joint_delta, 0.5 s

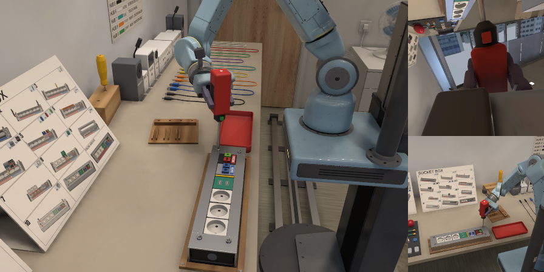R joints 9 33 27 121 40 74 15, 402 251 1038, -38 83 -40, -91 -41 0, 41. Torso joints 535. Base. Camera 332 1052 1405, 10 -86 -50, -99 -12 1

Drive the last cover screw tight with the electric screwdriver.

R499505499500501496499490 B500500500
